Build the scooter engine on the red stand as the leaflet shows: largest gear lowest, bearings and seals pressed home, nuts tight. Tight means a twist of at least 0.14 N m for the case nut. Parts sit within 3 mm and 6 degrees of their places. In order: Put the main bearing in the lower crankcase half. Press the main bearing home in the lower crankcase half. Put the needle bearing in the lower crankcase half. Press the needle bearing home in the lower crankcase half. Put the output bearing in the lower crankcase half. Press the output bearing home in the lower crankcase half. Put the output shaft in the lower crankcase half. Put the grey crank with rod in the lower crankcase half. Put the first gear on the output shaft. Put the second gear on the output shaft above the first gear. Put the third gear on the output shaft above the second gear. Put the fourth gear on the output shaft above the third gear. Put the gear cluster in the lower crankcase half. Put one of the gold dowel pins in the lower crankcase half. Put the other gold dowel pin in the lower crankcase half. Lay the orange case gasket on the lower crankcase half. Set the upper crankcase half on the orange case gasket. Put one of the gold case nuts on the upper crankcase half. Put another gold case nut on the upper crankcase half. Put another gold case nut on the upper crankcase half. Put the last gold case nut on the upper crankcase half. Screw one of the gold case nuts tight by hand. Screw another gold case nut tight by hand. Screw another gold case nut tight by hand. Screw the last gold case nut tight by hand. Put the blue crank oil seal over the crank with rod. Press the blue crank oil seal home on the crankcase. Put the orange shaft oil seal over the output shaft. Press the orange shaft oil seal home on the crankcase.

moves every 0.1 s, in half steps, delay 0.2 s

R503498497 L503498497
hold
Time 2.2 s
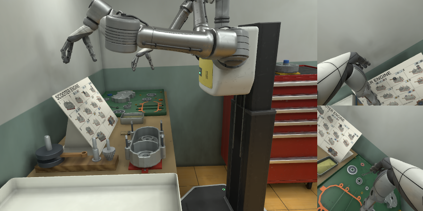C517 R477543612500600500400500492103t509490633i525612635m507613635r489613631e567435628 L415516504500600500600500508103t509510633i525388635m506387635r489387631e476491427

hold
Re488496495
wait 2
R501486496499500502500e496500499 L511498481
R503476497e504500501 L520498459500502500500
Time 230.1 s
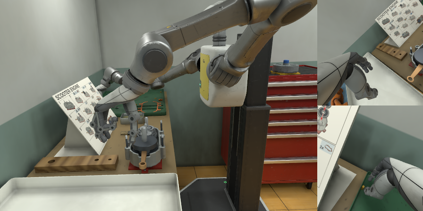C517 R402595575500597475400500497010t515532635i516569636m507547580r490543571e498570640 L474555382500600499597500474058t513486634i526412635m507412635r489456571e578475393

R504530490500508500500
R502532494500506500500
R501526498
R502520501
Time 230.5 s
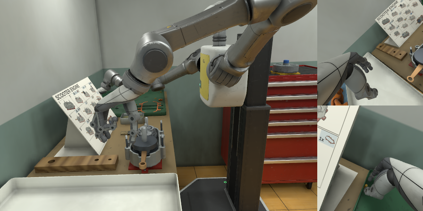C517 R403601573500597474400500502010t515532635i516569636m507547580r490543571e498574638 L474555382500600499597500474058t513486634i526412635m507412635r489456571e578475393

R502512501
hold
hold
Rt500502500i500498500
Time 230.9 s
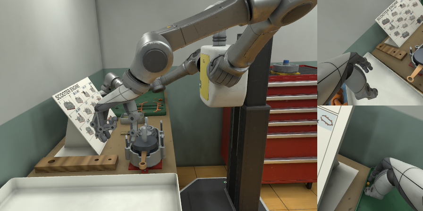C517 R402604573500597474400501502010t515532635i516569636m507547580r490543571e499575637 L474555382500600499597500474058t513486634i526412635m507412635r489456571e578475393

R503498503t501506500i500495500
Ri501494500
Rt501506500i501494500
Rt501505500i501494500
Rt501505500i501494500
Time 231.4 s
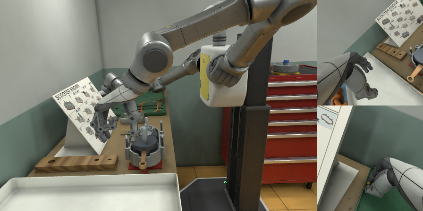C517 R402604573500597474400500502001t516538635i517563636m507547580r490543571e499575637 L474555382500600499597500474058t513486634i526412635m507412635r489456571e578475393

Rt500503499i500496499
Rt501507497i501493497m500500498r500500498
Rt501512495i502489495m500500496r500500497
Rt501512496r500500497
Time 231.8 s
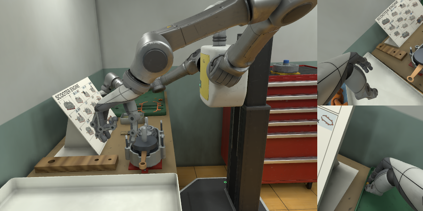C517 R402604573500597474400500502000t517539635i517561636m507547580r490543571e499575637 L474555382500600499597500474058t513486634i526412635m507412635r489456571e578475393

Rt501512497i502488496m500500497r500500497
Rt501511497m500500497r500500497
Rt501511497m500500497r500500497
Rt501511496m500500497r500500497
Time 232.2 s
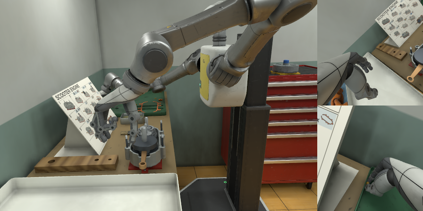C517 R402604573500597474400500502000t517540634i518561636m507547575r490543567e499575637 L474555382500600499597500474058t513486634i526412635m507412635r489456571e578475393

Rt501511496m500500497r500501497
R502496501
R502482501t501511497m500500497r500501498
R502462501t501511497m500500497r500501498
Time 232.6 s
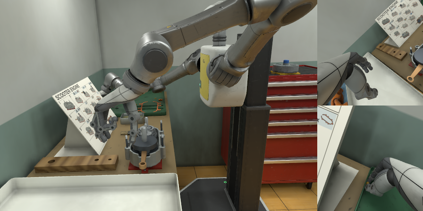C517 R402604573500597474400500502000t517540634i518561636m507548572r490544563e499575637 L474555382500600499597500474058t513486634i526412635m507412635r489456571e578475393

R502438501500498500500
R502422501500494500500t501511496m500501498r499501499
R502404501500488500500e477444512
R503394503500482500500e474434512
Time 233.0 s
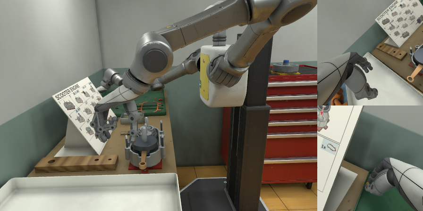C517 R402593573500597474400500501000t517540634i518560636m507548569r489545561e496570638 L474555382500600499597500474058t513486634i526412635m507412635r489456571e578475393

R502386501500480500500e472430508
R502386501500480500500
R502386501500480500500
R500384503498480499500
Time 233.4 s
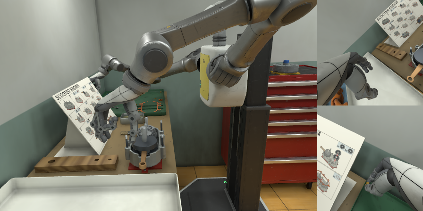C517 R403570573503597475401500487000t517540634i518560636m507549568r489546561e491556640 L474555382500600499597500474058t513486634i526412635m507412635r489456571e578475393

R502386501498482499500
R505386497500482500500
R512392484500482500500
R520398467500482500500
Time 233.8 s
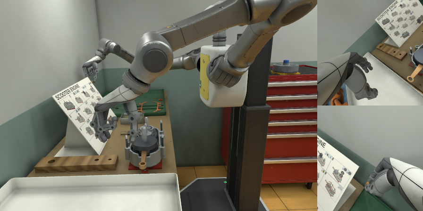C517 R403549573507597475403500475000t517540634i518560636m507549568r489546561e487545639 L474555382500600499597500474058t513486634i526412635m507412635r489456571e578475393

R533418444500478500500
R544440425500474500500
R551466411500472500500
R553482406499472502500
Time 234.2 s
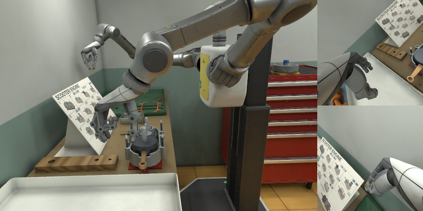C517 R408530564510597477408500461000t517540634i518560636m507549568r489546561e482532634 L474555382500600499597500474058t513486634i526412635m507412635r489456571e578475393

R554494404497476500500
R556498405498480499500
R556498405498480499500
R556498403500480500500
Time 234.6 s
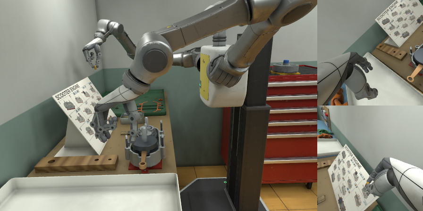C517 R420527541515597479418500443000t517540634i518560636m507549568r489546561e477531623 L474555382500600499597500474058t513486634i526412635m507412635r489456571e578475393

R556500403500480500500
R554498404500480500500
R556498405498480499500
R557498404497480500500
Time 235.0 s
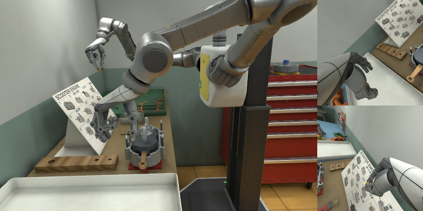C517 R431527521518597482427501432000t517540634i518560636m507549568r489546561e474530611 L474555382500600499597500474058t513486634i526412635m507412635r489456571e578475393

R557498404497480500500
R556498405500482500500
R554498404500482500500
R554498404497480500500
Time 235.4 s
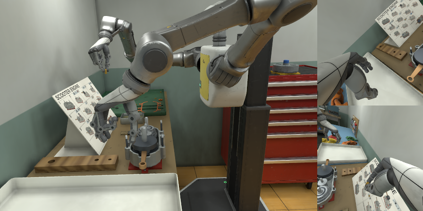C517 R443527500520597485437501422000t517540634i518560636m507549568r489546561e471529597 L474555382500600499597500474058t513486634i526412635m507412635r489456571e578475393

R557498404497480500500
R557498404500480500500
R556500405500478500500e508472427
R556506405499474502500e510462434
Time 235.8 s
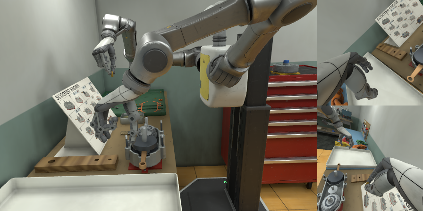C517 R453527482522597487448500415000t517540634i518560636m507549568r489546561e471527585 L474555382500600499597500474058t513486634i526412635m507412635r489456571e578475393

R551520411497472500500e512480431
R547540419497472500500e515510431
R538566435497476500500 Le494506498
R528586453497482500500
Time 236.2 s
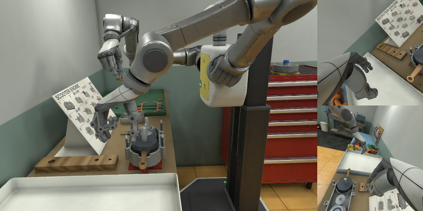C517 R463531462525597492465501406000t517540634i518560636m507549568r489546561e473521570 L474555382500600499597500474058t513486634i526412635m507412635r489456571e578475393

R517602475497484500500
R509608492499484502500
R503606500500482500500
R502604501500482500500
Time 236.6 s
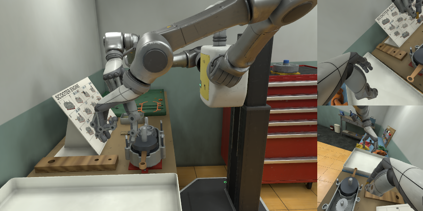C517 R468550453525597495479500402000t517540634i518560636m507549568r489546561e475531562 L474555382500600499597500474058t513486634i526412635m507412635r489456571e578475393

R502596501500484500500
R503582503499486502500
R502568504499488502500
R502556501499490502500
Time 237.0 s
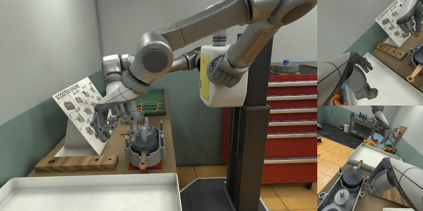C517 R468573453526597498492500400000t517540634i518560636m507549568r489546561e478547561 L474555382500600499597500474058t513486634i526412635m507412635r489456571e578475393

R502542501500492500500
R502526501500494500500
R503514503
R503504503
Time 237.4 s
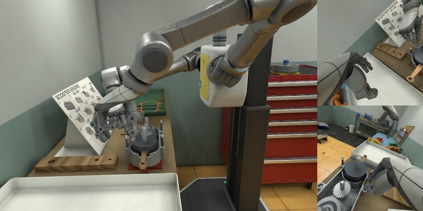C517 R468583453526597500499500400000t517540634i518560636m507549568r489546561e479552560 L474555382500600499597500474058t513486634i526412635m507412635r489456571e578475393

hold
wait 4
R500498503
R500502503
R499506504500500503500
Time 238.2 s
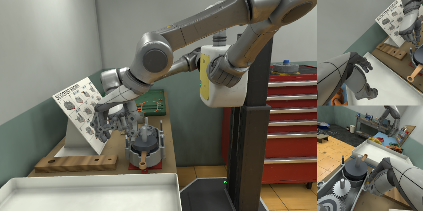C517 R468584453526597500499500400000t517540634i518560636m507549568r489546561e479552560 L474555382500600499597500474058t513486634i526412635m507412635r489456571e578475393

R500508503
R500508503499500502500
R502508501
R502508501
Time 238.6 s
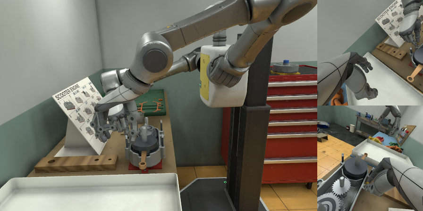C517 R468586453525597500499500400000t517540634i518560636m507549568r489546561e480553561 L474555382500600499597500474058t513486634i526412635m507412635r489456571e578475393

R502510501
R502510501
R503508503
R503508503
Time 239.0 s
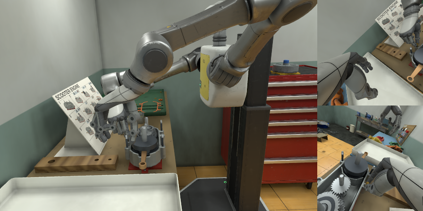C517 R467588453525597499499500400000t517540634i518560636m507549568r489546561e480554561 L474555382500600499597500474058t513486634i526412635m507412635r489456571e578475393

R502508504
R502506501
hold
R503500503
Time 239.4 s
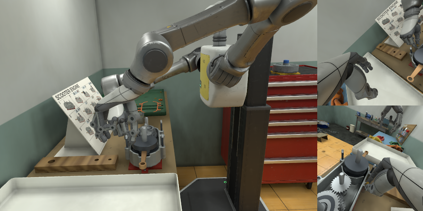C517 R468590453525597499499499400000t517540634i518560636m507549568r489546561e480555561 L474555382500600499597500474058t513486634i526412635m507412635r489456571e578475393

hold
hold
Rt502507498i501493497
Rt500501500i500499500
Rt500499500i500501500
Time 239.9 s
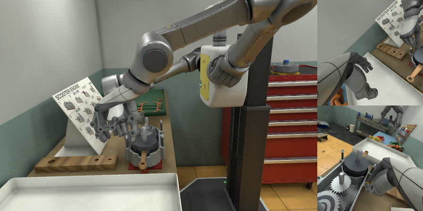C517 R468590453525597499499499400000t517540634i518560636m507549568r489546561e480556561 L474555382500600499597500474058t513486634i526412635m507412635r489456571e578475393

hold
Rt500499500i500501500
Ri500501500
Rt499496500i499505500
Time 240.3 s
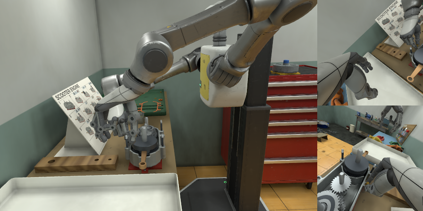C517 R468590453525597499499499400001t516538634i518561636m507549568r489546561e480556561 L474555382500600499597500474058t513486634i526412635m507412635r489456571e578475393

Ri499506500
hold
Rt500500499
R502490501t500499500i500502500m500500502r500499504
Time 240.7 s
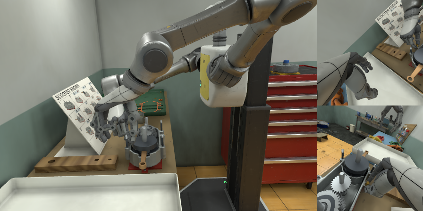C517 R468590453525597499499500400007t516534634i517566636m507549568r489546561e480556561 L474555382500600499597500474058t513486634i526412635m507412635r489456571e578475393

R502470501t499497500i499503500m500499508r500499506
R500448506502502501500i499502500m500499505r501499506
R501428514502506501500m500497505r501499506
R497426531503512503500m500498504e482460527
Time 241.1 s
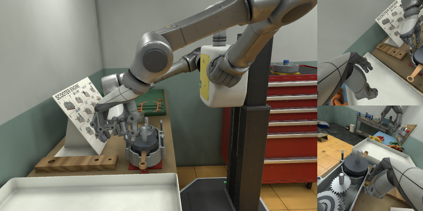C517 R467588453525597499499500400009t516533634i517569636m507548571r489545564e480554561 L474555382500600499597500474058t513486634i526412635m507412635r489456571e578475393

R491448559505516504500m500499504r500499503e478472555
R485474585505518504500e480492578
R480490605505518504500m500501502e485510593
R479496612505516504500
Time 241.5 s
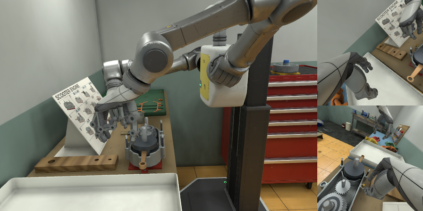C517 R466574461522598500489502401010t515531634i516570636m507545578r489543571e475548572 L474555382500600500597500474058t513486634i526412635m507412635r489456571e578475393

R478500614505516504500m500501502
R479500612506516502500
R478498614506516502500
R478498614505516504500
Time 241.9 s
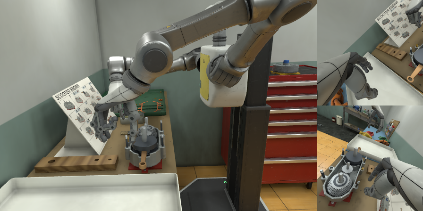C517 R462574481519598499478504402010t515531634i516570636m507546579r489543571e474550589 L474555382500600500597500474058t513486634i526412635m507412635r489456571e578475393

R478500614505516504500
R478500614506516502500
R477500612507516504500
R478500614507516504500
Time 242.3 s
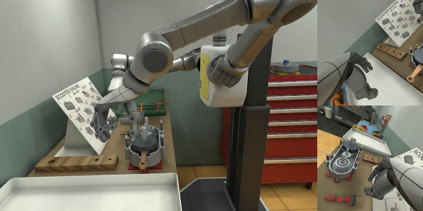C517 R456574507516599500465506406010t515531634i516570636m507547580r489543571e478551615 L474555382500600500597500474058t513486634i526412635m507412635r489456571e578475393

R479500612506516502500
R481500613505516504500
R481498613505516504500
R482498612506516502500
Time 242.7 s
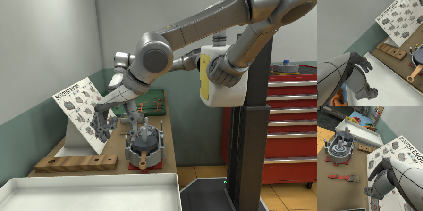C517 R452574528513599502455508411010t515531634i516570636m507547580r489543571e483551629 L474555382500600500597500474058t513486634i526412635m507412635r489456571e578475393

R482498612506516502500
R484498613505516504500
R487500613506516505500
R487500613506516505500
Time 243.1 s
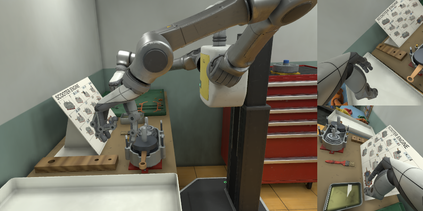C517 R448574551511599504445509417010t515531634i516570636m507547580r489543571e493549646 L474555382500600500597500474058t513486634i526412635m507412635r489456571e578475393

R487498613505516504500
R489498613505516504500
R491498614505516504500
R491500614506516502500
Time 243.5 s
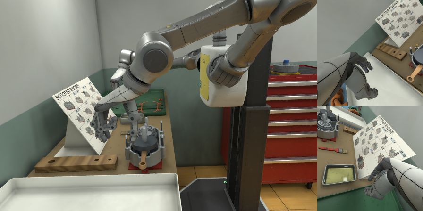C517 R444574575508600505435509425010t515531634i516570636m507547580r489543571e505546661 L474555382500600500597500474058t513486634i526412635m507412635r489456571e578475393

R492500613507518504500
R494498595505516504500
R498498554
hold
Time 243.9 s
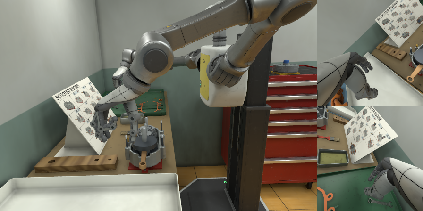C517 R442574601506599508425510435010t515531634i516570636m507547580r489543571e522540673 L474555382500600500597500474058t513486634i526412635m507412635r489456571e578475393

hold
hold
hold
R501498548503506503500
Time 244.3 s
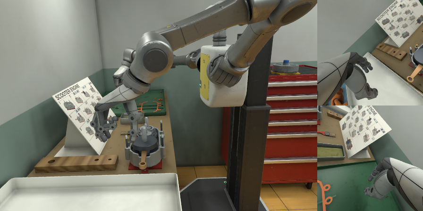C517 R441574605506599508424510436010t515531634i516570636m507547580r489543571e523539674 L474555382500600499597500474058t513486634i526412635m507412635r489456571e578475393

R498500594505514504500
R498500615505516504500
R498498615505516504500
R498498615505518504500
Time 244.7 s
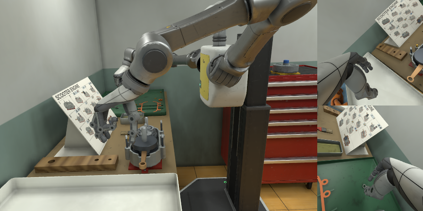C517 R441574618505599510420510441010t515531634i516570636m507547580r489543571e531536678 L474555382500600500597500474058t513486634i526412635m507412635r489456571e578475393

R498498612505518504500
R501500612506516505500
R502500613506516505500
R503500612506516505500
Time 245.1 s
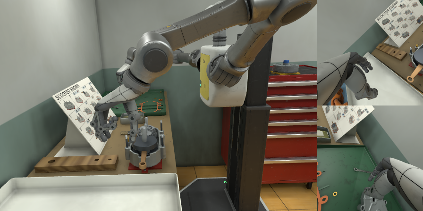C517 R440574639504599512414509450010t515531634i516570636m507547580r489543571e539531682 L474555382500600499597500474058t513486634i526412635m507412635r489456571e578475393

R503498612505516504500
R503498612505516504500
R502498613506518505500e523480504
R503498612506518505500e514480502
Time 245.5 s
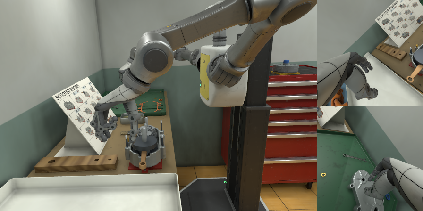C517 R440574665502599515408508462010t515531634i516570636m507547580r489543571e549525684 L474555382500600499597500474058t513486634i526412635m507412635r489456571e578475393

R503498612506516505500e510488501
R505498610506516505500e502502501
R503498609506518505500
R502504595508522507500
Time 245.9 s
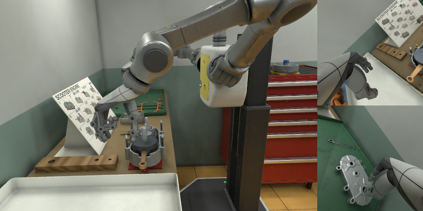C517 R441574689501598518404505474010t515531634i516570636m507547580r489543571e552522685 L474555382500600499597500474058t513486634i526412635m507412635r489456571e578475393

R503510582508526507500
R503526579508524507500
R503542579507516504500
R501560562506512502500
